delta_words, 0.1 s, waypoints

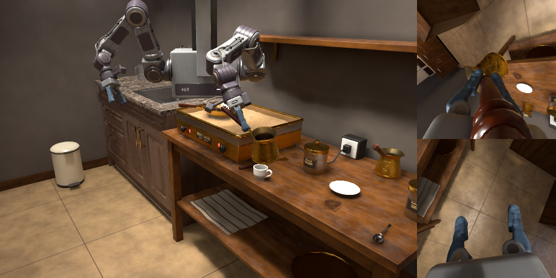R -376 317 1324, 36 85 -39, -29 -29 -91, 72. L 111 320 977, 35 81 -48, 20 43 88, 12. Base. Camera 658, 0 35 94, 100 1 0

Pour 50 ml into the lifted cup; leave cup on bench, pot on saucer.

R right 0 tipaway 0 L up 1 tipaway 0 close 12 B497500532
